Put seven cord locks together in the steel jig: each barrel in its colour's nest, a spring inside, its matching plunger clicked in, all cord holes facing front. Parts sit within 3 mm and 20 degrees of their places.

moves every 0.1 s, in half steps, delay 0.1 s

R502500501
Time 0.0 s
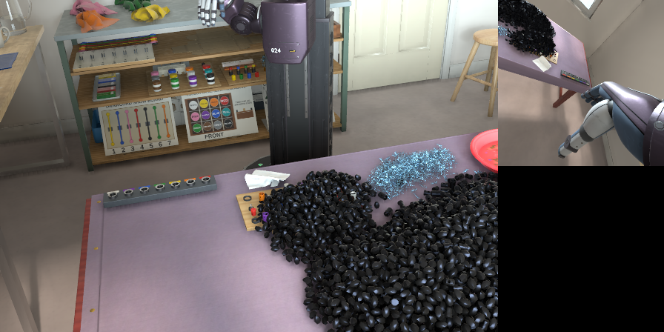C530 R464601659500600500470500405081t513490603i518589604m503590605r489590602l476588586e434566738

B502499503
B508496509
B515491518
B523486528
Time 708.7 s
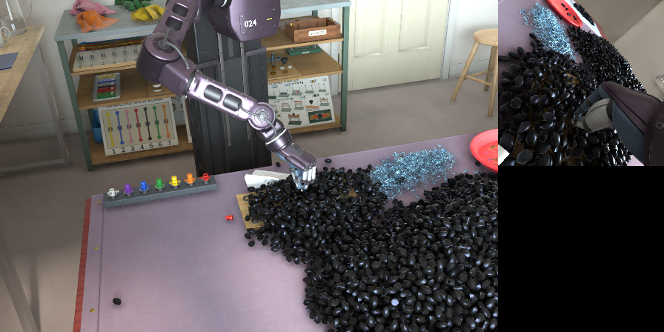C530 R517671526499600497594500467000t512532605i514545606m505537559r492534553l482533548e439593543

hold
hold
hold
hold
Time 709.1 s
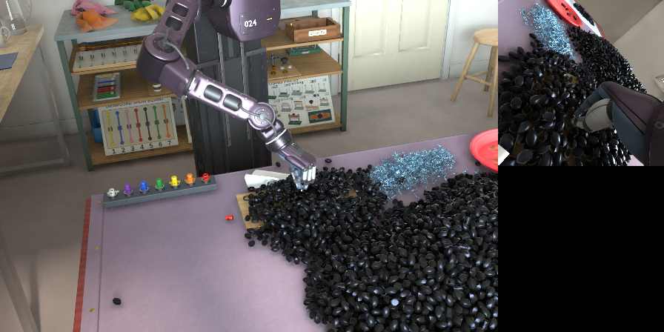C530 R517671526499600497594500467000t512532605i514545606m505537559r492534553l482533548e439593543

hold
hold
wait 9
R501486503
R498474504501500498500e493480497
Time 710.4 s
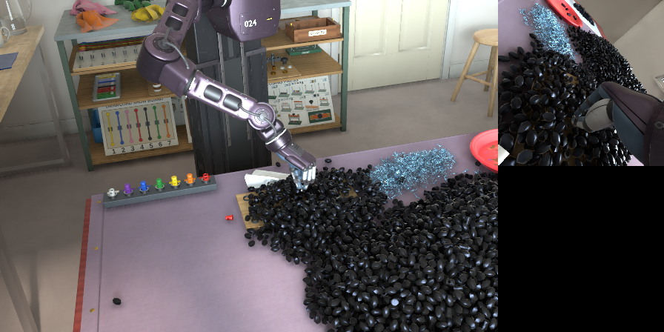C530 R517670526499600497594500467000t512532605i514545606m505537559r492534553l482533548e439592543

R487466505506504496500t501505499i501495499
R472468510512508492500
R449478517521510487500
R429486524527514483500m500500501
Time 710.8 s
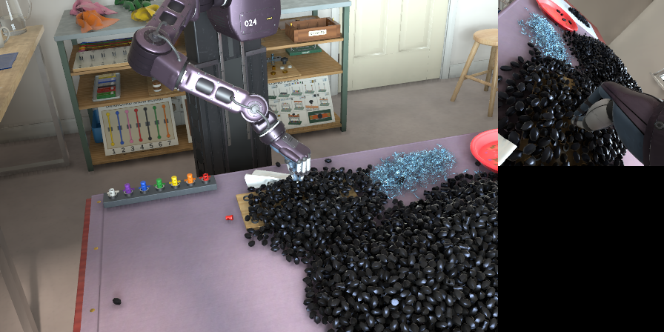C530 R512664528504600505593498463000t512532605i514545606m505537559r492534553l482533548e431588544

R418494528530516480500r500500501
R418500530530516480500
R430502527527514483500
R441502521523512486500
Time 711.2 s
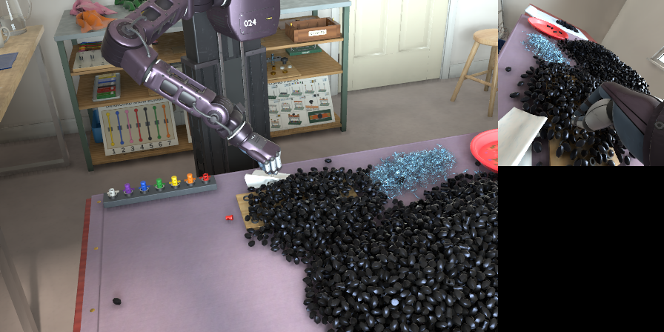C530 R496664534519596523588494452000t512532605i514545606m505537560r492534553l482533548e417583549

R446502520521512487500
R437502525524514484500
R425500529529514482500
R418500530530516480500
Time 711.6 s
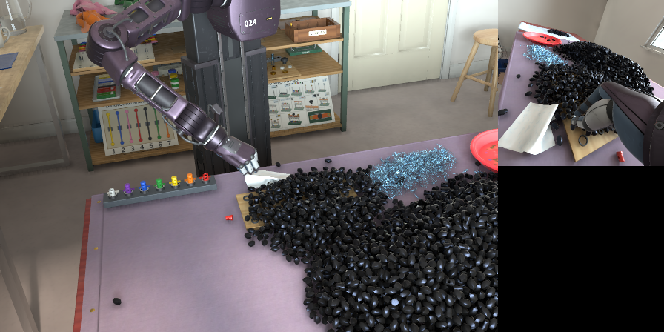C530 R483664539531588536582495443000t512532605i514545606m505537560r492534554l482533548e404587560

R418500528531516478500
R435500525525514482500
R454500517519510486500
R463502515515508489500
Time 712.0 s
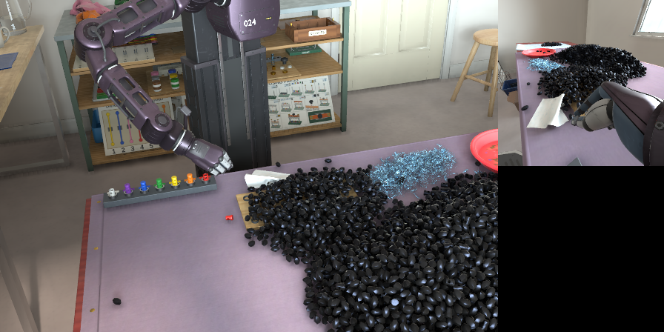C530 R470664544545576547575495434000t512532605i514545606m505537560r492534554l482533548e396587569

R463504515515508491500
R455504518517508490500
R443508521521510485500
R444516520521512485500e478540556
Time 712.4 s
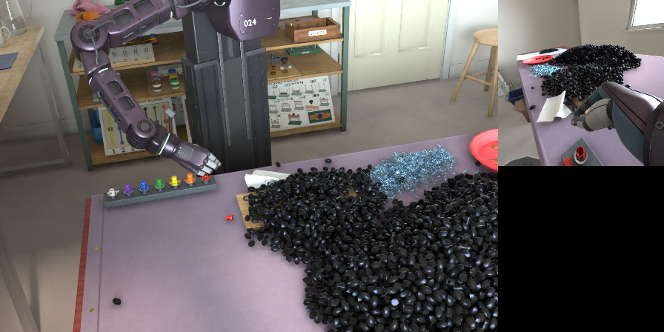C530 R461664547554566553571498430000t512532605i514545606m505537560r492534554l482533548e391591577

R459524515515510489500e489548547
R481522509509506495500e498538530
R496512505e501520513
R501504503502500501500
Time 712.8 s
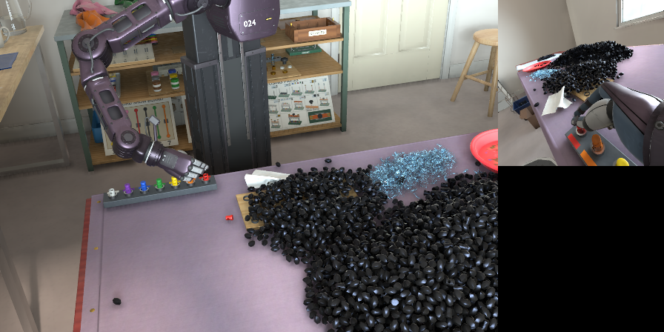C530 R455668549560559554567499426000t512532605i514545606m505537560r492534554l482533548e390598584

R502500501
hold
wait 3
R503500499
hold
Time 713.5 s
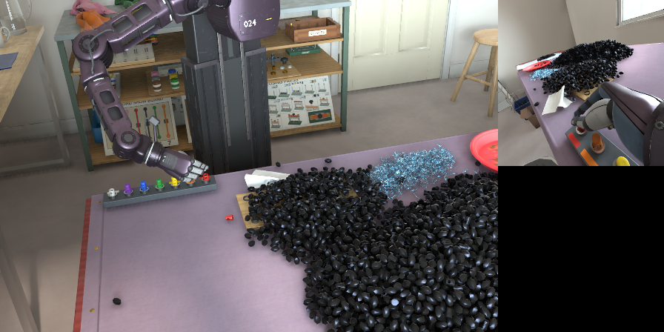C530 R455668549560559555567500426000t512532605i514545606m505537560r492534554l482533548e390598583

hold
hold
hold
hold
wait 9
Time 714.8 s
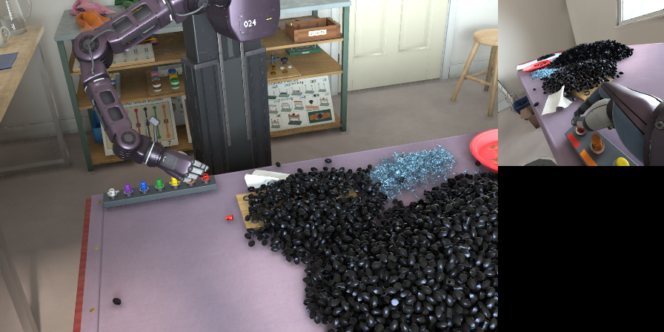C530 R455668549560559555567500426000t512532605i514545606m505537560r492534554l482533548e390598583

hold
hold
hold
hold
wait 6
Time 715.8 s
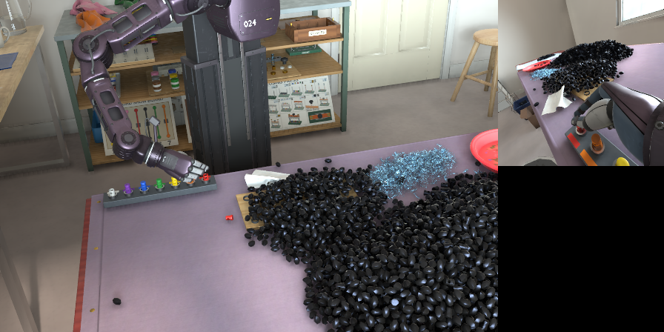C530 R455668549560559555567500426000t512532605i514545606m505537560r492534554l482533548e390598583

hold
R502506501
R500514500
R500516500e506526511
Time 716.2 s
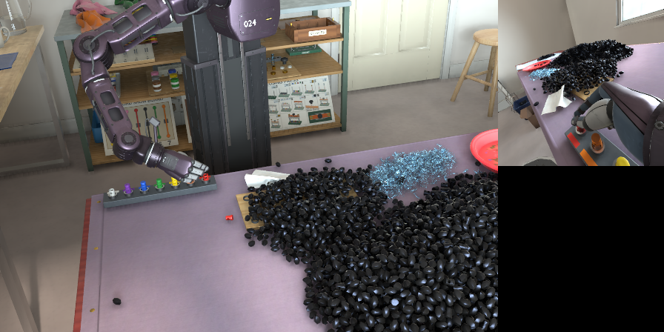C530 R455669549560559555567500426000t512532605i514545606m505537560r492534554l482533548e391600584

R500512500e505524513
R502510501e504518510
R502508501e504514506
R503506499e504512506
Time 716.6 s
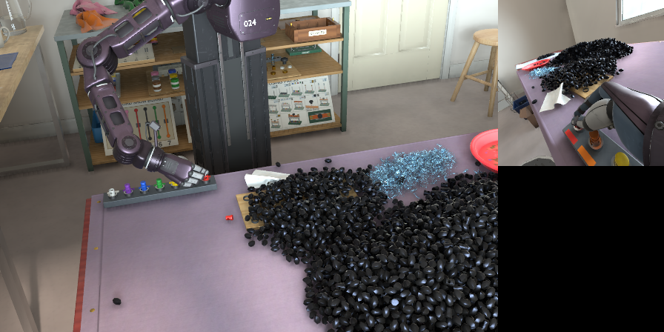C530 R455672549560559555567500426000t512532605i514545606m505537560r492534554l482533548e391604586

Rt501503499i500497499
R500500500t500501500i500499500
Rt500499500i500501500
Rt500497500i500503500
